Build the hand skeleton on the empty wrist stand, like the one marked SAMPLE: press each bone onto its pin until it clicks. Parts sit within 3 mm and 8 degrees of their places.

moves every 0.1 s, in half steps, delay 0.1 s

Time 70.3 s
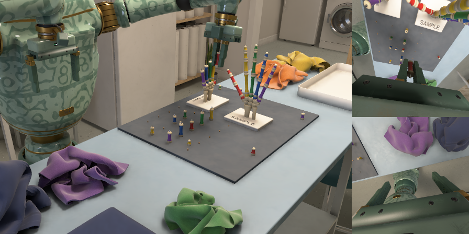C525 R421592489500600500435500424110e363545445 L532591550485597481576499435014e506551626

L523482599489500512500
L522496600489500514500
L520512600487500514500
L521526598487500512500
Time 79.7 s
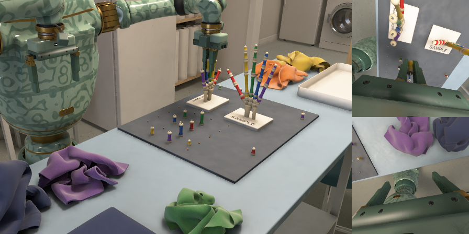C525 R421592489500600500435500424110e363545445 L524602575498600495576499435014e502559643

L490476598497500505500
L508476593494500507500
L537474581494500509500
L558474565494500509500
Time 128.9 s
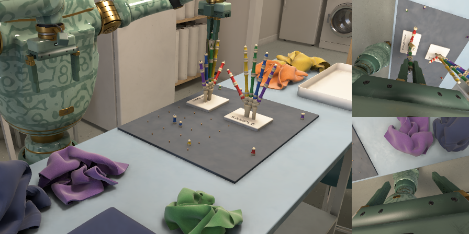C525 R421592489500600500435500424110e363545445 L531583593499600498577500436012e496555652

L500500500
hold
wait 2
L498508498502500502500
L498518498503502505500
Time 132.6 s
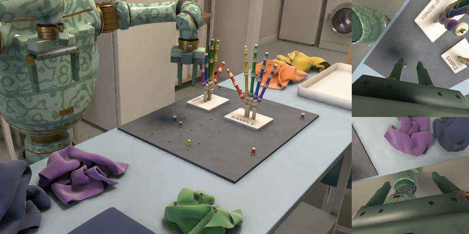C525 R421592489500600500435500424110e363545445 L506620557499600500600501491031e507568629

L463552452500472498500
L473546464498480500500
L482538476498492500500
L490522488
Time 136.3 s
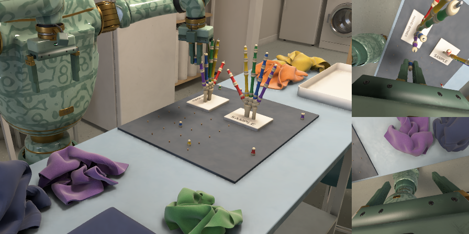C525 R421592489500600500435500424110e363545445 L519595577506599508586499448012e501555643

L529450540507530497500
L524468533505520497500
L519486526
L509494514502502498500
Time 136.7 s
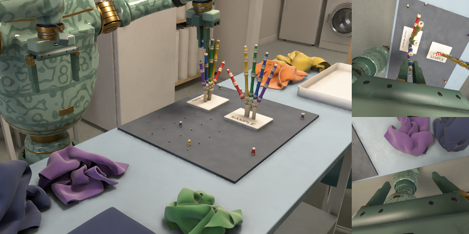C525 R421592489500600500435500424110e363545445 L524587584509599510577500436012e499552647

L503498505
hold
hold
hold
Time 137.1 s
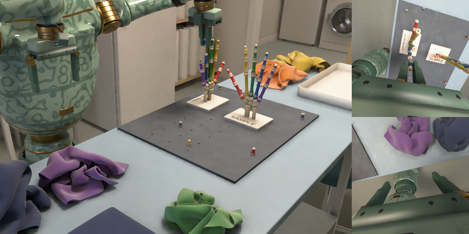C525 R421592489500600500435500424110e363545445 L525587585509599511576500436012e498552647

L500510502501500504500
L501520504503500507500
L501522504
L501520504
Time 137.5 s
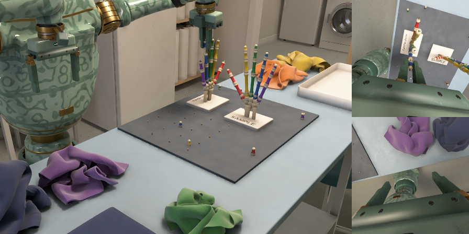C525 R421592489500600500435500424110e363545445 L525591586506599512576503436012e499553647

L499518504
L500518502
L500512502
hold
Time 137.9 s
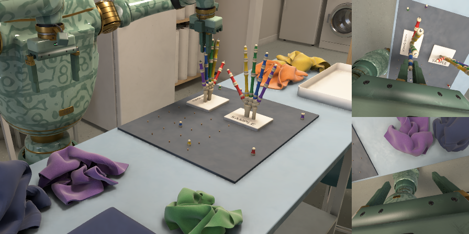C525 R421592489500600500435500424110e363545445 L525594586506599512576503436012e499555648

hold
L500500500500500500500
hold
L500500502
hold
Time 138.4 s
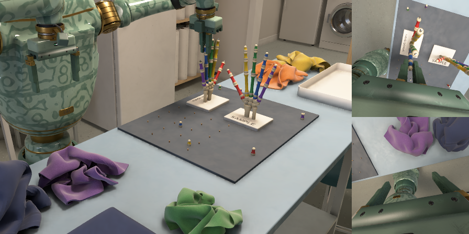C525 R421592489500600500435500424110e363545445 L525594586507599511576502436012e499555648

hold
hold
hold
hold
L500500500500500500519
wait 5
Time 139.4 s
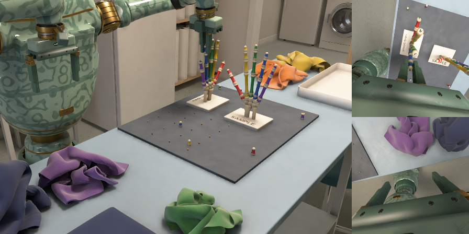C525 R421592489500600500435500424110e363545445 L525594586506599512576503436032e499555648

L498498502500500500522
L498488500
L498476498502500500500
L497456495
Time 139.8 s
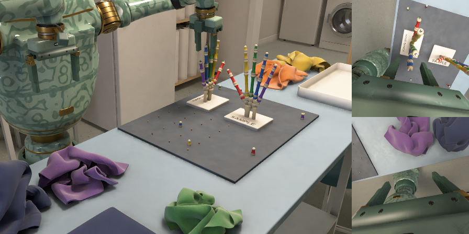C525 R421592489500600500435500424110e363545445 L525592586506599512576503436054e499553647

L497436495
L496434497
L498448498
L500468500
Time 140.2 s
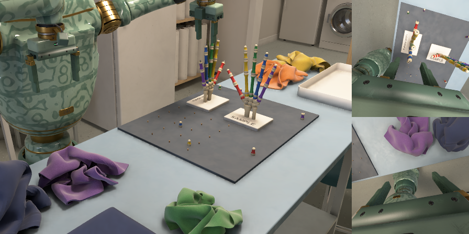C525 R421592489500600500435500424110e363545445 L524579585506599512576503436054e498547644

hold
hold
L498500500
hold
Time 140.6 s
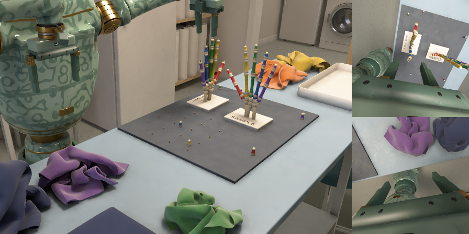C525 R421592489500600500435500424110e363545445 L525577585506599512577503436054e498546644

B501501498
B504508488
B509521472
B515532456
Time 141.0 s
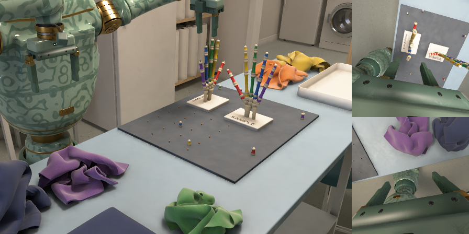C525 R420592488500600500433500426110e362545448 L527577582507599512575503434054e505546641

B519539446
B520541442
B519538446
B515530457
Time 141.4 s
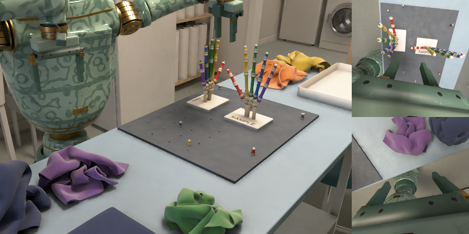C525 R423592489500600500422500438110e358545459 L543577564508599511563503422054e531546625

B509519473
L496496501
hold
hold
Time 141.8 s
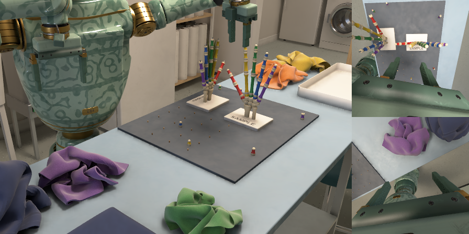C525 R423592489500600500418500443110e357545462 L548577556509599510558503418054e538546619

hold
hold
hold
hold
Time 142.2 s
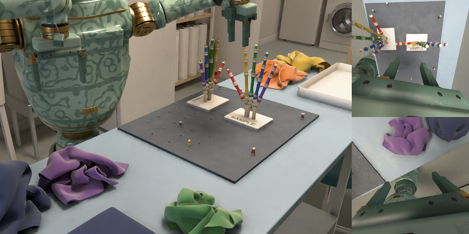C525 R424592489500600500418500443110e357545462 L548577556509599510558503418054e538546619

hold
hold
L502520478498496502497
L506544452498494502500
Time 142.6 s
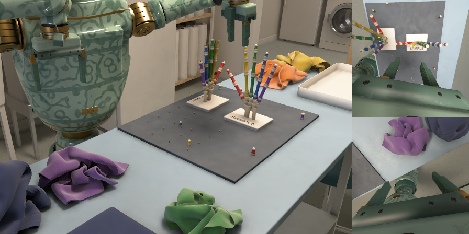C525 R424591489500600500418500443110e357545462 L549579554509599510559503419051e538546618

L509560436498492502497
L510568429495490503495
L511570425493490503500
L512572423493490503496
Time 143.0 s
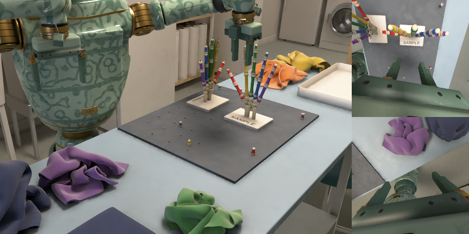C525 R424592489500600500418500443110e357545462 L551593539506599508564503423046e541552606

L511572425493490503500
L511572425494490501497
L512570423494492501500
L510570422493492503497
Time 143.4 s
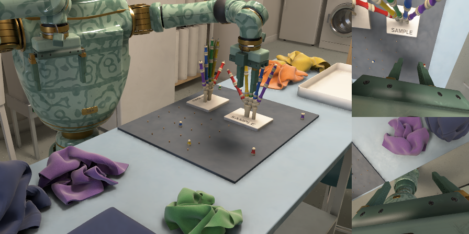C525 R424592489500600500418500443110e357545462 L554609522503600506569502428039e541559591

L511572425493490503500
L513572425494490501496
L511572425494490501500
L510572429494490501500
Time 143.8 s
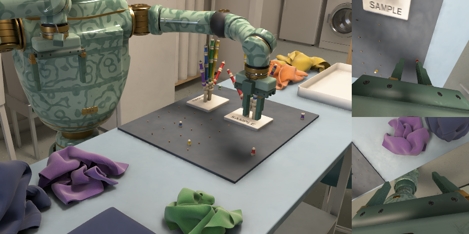C525 R424592489500600500418500443110e357545462 L556628503500600502575501434032e537568574

L508560449494492501500
L504544470
L502522488498500498500
L501506496
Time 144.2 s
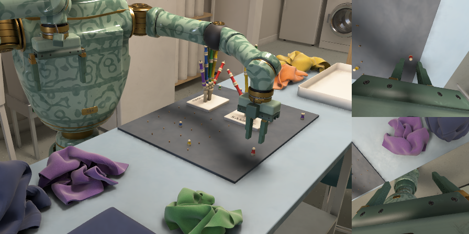C525 R424592489500600500418500443110e357545462 L557636497500600501576501436032e532574565

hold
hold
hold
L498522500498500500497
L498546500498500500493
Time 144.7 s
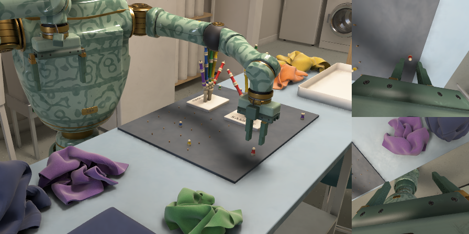C525 R424592489500600500418500443110e357545462 L557636497500600500576500435032e532575566

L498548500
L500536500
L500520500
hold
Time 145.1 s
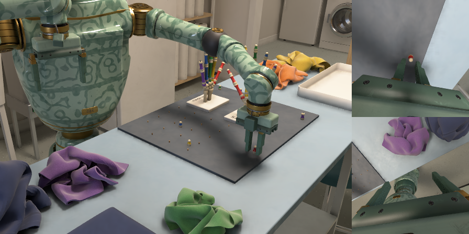C525 R424592489500600500418500443110e357545462 L557646497500600500576500435025e531580564

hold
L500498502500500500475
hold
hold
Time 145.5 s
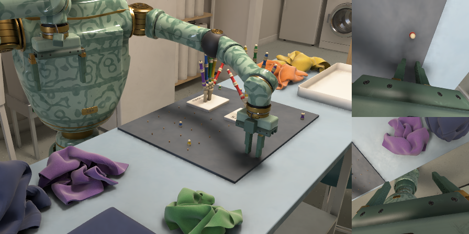C525 R424592489500600500418500443110e357545462 L557646497500600500576500435000e531580565

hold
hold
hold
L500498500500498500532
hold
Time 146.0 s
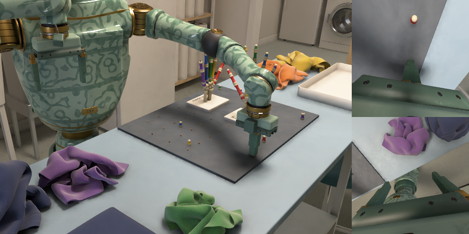C525 R424592489500600500418500443110e357545462 L557646497500600500577500436012e531580564

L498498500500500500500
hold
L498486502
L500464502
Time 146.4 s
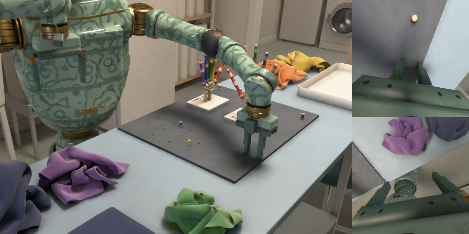C525 R424592489500600500418500443110e357545462 L557645497500600500577500436032e531579565

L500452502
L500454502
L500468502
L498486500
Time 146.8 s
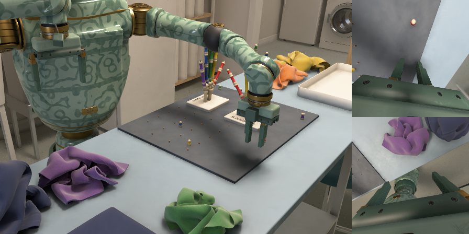C525 R424592489500600500418500443110e357545462 L557636497500600500577499436032e533574566

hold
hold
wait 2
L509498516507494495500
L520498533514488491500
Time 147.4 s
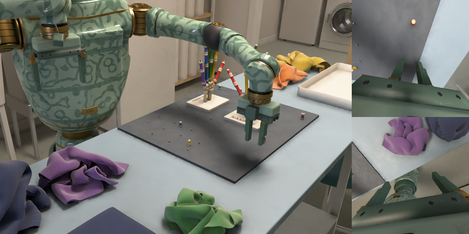C525 R424592489500600500418500443110e357545462 L558636498502600502578500437032e533574566

L526498542519482488500
L529498549523480486500
L530498551526480485500
L529498547524480484500
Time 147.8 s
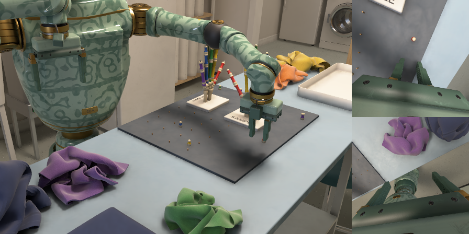C525 R424592489500600500418500443110e357545462 L563636507509598517585501447032e532572565

L523496537519484488500
L515496528514490491500
L507498516507494495500
hold
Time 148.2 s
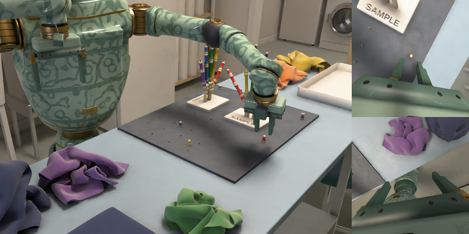C525 R424592489500600500418500443110e357545462 L568635514515594530590500457032e532571564

hold
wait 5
L498500500
hold
hold
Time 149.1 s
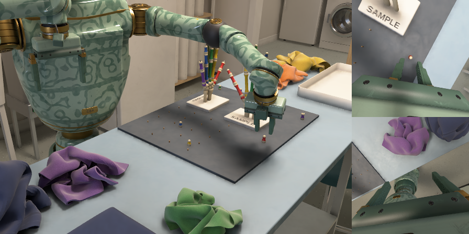C525 R424592489500600500418500443110e357545462 L568636514514594530590500457032e532571564

hold
L504520511502500500497
L508542520502500500493
L509546518
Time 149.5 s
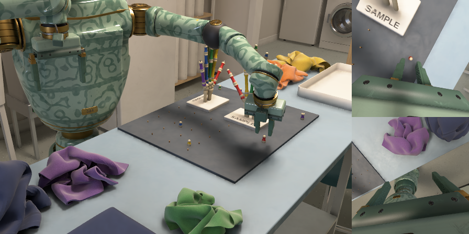C525 R424592489500600500418500443110e357545462 L568640516514594531590501457025e532574564

L505534513
L502518509
hold
hold
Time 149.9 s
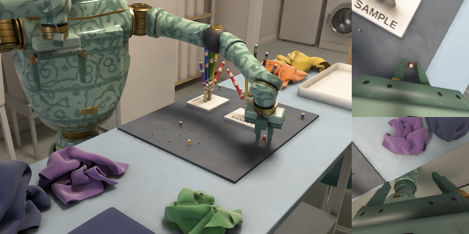C525 R424592489500600500418500443110e357545462 L569645518514594531590501457025e532576565

L500500500500500500475
hold
hold
hold
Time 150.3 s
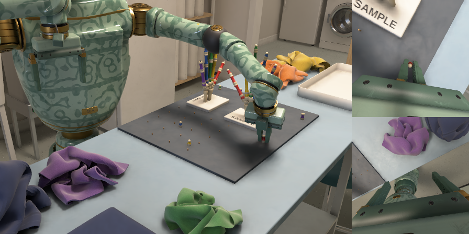C525 R424592489500600500418500443110e357545462 L569645518514594531590501457012e532577565

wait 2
L497482495
L492462488
L488434479
L487412473
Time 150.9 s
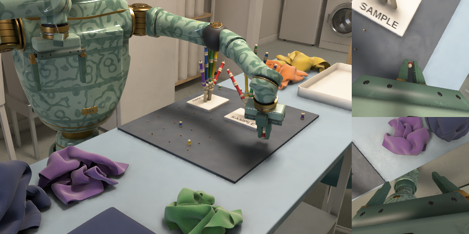C525 R424592489500600500418500443110e357545462 L568638515514594531590500457012e532572564

L484400470
L481398474e482454476
L477398491500500502500
L470404516497502504500
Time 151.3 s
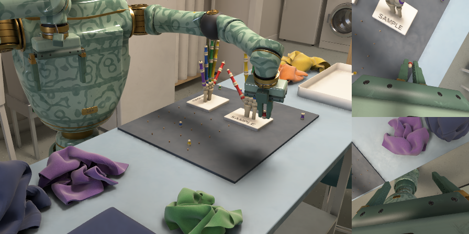C525 R424592489500600500418500443110e357545462 L564615510514594531590500457012e529561561

L467424552493502505500
L463446582490504508500
L462462596488504510500
L464468599490504510500
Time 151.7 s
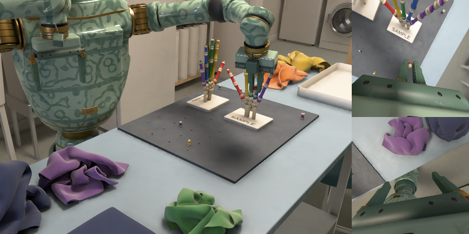C525 R424592489500600500418500443110e357545462 L557602525512597523589500454012e538552585

L464468599490504510500
L463468601490504510500
L463470601490504510500
L464470599490504508500
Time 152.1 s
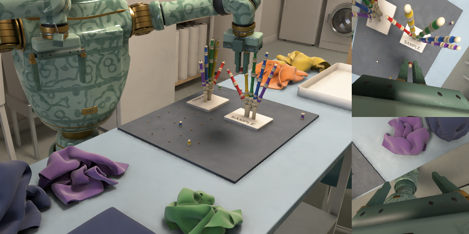C525 R424592489500600500418500443110e357545462 L548594549506599513587501450012e541552611

L465472601490504508500
L469474602490504510500
L477476605490506510500
L485480603490506508500
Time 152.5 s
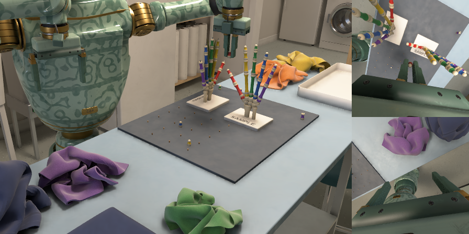C525 R424592489500600500418500443110e357545462 L542589569501600504585501447012e536559635

L493488584492504509500
L497496565492504509500
L499498555492504509500
L504498560491504506500
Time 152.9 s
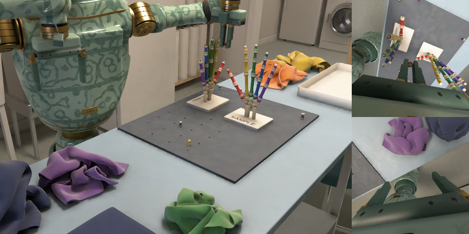C525 R424592489500600500418500443110e357545462 L541587586494600495583502444012e530570647

L515502578486506509500
L523506597483508513500
L530512602481508512500
L534522595481508512500
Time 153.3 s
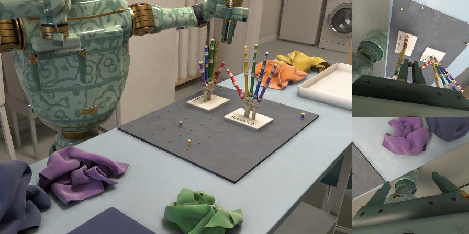C525 R424592489500600500418500443110e357545462 L547589606484597481579501439012e518575661

Re500502500 L525546577483508511500e434482556
L514568554486506507500e444488544
L500564522491502502500
L494552501
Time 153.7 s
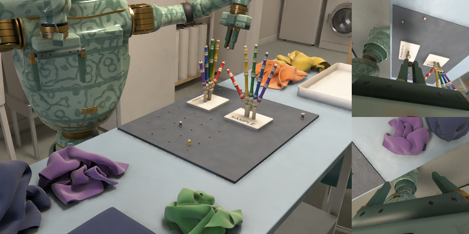C525 R424592489500600500418500443110e357545461 L549601615478594474577500436012e507576670

L495528495500500500500
hold
hold
hold
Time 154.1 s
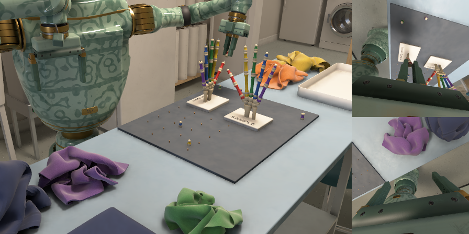C525 R424592489500600500418500443110e357545461 L549604614478594474577500436012e506577670

hold
L495508495503502507500
L492516490505504513500
L490516488
L490514488
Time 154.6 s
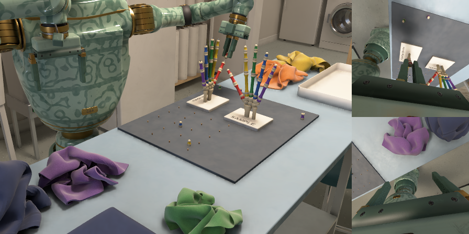C525 R424592489500600500418500443110e357545461 L548607613472593477575506434012e508577669

L490514490500500500500
L491514492
hold
L496504497
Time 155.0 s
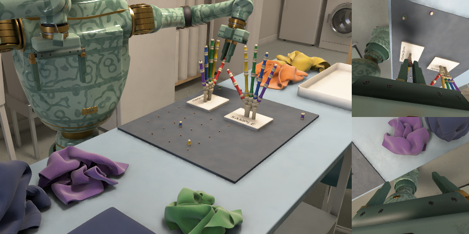C525 R424592489500600500418500443110e357545461 L546609611472593477575506434012e508578669

hold
hold
L500500500
hold
hold
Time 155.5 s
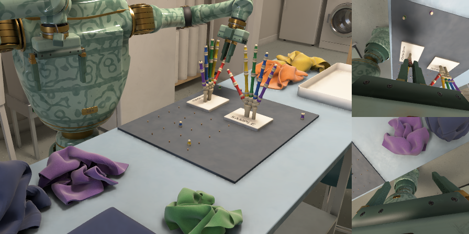C525 R424592489500600500418500443110e357545461 L546609611472593477575506434012e508578669

hold
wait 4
L500500500500500500520
hold
hold
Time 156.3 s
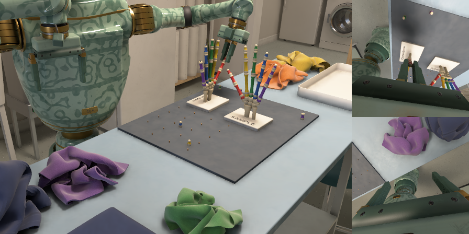C525 R424592489500600500418500443110e357545461 L546609611472593477575506434032e508578669

hold
L500494502500500500522
L503482505
L505472505
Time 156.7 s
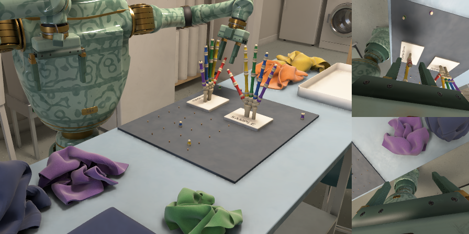C525 R424592489500600500418500443110e357545461 L546608611472593477575506434054e508577669

L503466505
L502462502
L500470500
L500482500
